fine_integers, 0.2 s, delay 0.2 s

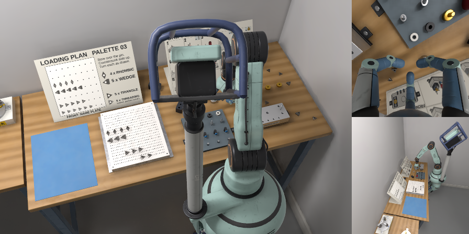R 364 -96 71, 0 1 -100, 90 43 1, 27, tips 0 -22 133, 19 11 133, -18 11 132. Base. Camera -523 415 1409, 53 -17 -83, -31 -95 -1
36395,-9570,7105,-16670,-26546,-193,2732,0,-2168,13271,1903,1116,13256,-1846,1050,13245,0,0,0

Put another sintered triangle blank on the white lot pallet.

39288,-17830,5577,-16718,-26603,-49,2753,0,-2163,13273,1848,1078,13184,-1842,1010,13171,-2,-8,0
